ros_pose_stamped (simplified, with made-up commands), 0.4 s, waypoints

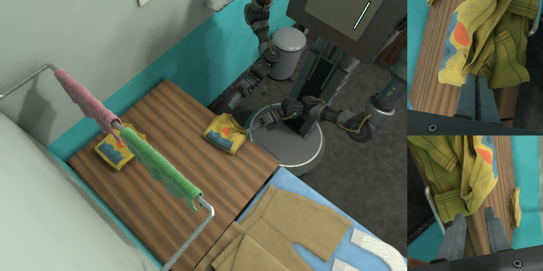R 388 -174 803, 92 5 -40, 40 3 92, 26. L 426 -32 788, 81 -36 -45, -50 -4 -87, 3. Base. Camera 957 272 1882, -30 -35 -89, -73 68 -2
right_pose: {position: {x: 0.3881, y: -0.1736, z: 0.8027}, orientation: {x: 0.573, y: 0.610, z: 0.396, w: 0.378}}
right_gripper: {position: 0.0259}
left_pose: {position: {x: 0.4261, y: -0.0321, z: 0.7881}, orientation: {x: -0.546, y: 0.654, z: -0.470, w: 0.230}}
left_gripper: {position: 0.0031}
base: {forward: 0.0000, left: 0.0000, turn_left: 0.000}

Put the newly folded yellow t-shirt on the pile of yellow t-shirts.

right_pose: {position: {x: 0.3812, y: -0.1739, z: 0.7901}, orientation: {x: 0.567, y: 0.608, z: 0.406, w: 0.379}}
left_pose: {position: {x: 0.4262, y: -0.0320, z: 0.7880}, orientation: {x: -0.546, y: 0.653, z: -0.471, w: 0.232}}
left_gripper: {position: 0.0003}
